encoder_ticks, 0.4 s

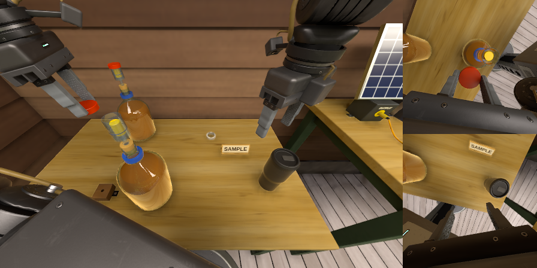R joints 144 7 -101 104 -71 50 -39, 395 -37 1135, 1 0 -100, 77 -64 1, 70. L joints 21 136 22 132 -64 62 102, 269 365 1169, 11 -14 -98, -80 -61 -1, 45. Torso joints 628. Base. Camera 126 31 1328, 66 26 -70, 37 -93 0
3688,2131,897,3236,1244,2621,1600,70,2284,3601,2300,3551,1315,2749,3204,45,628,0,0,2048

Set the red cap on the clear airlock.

3690,2130,896,3233,1243,2623,1599,70,2205,3597,2468,3574,1399,2765,3412,35,627,0,0,2048
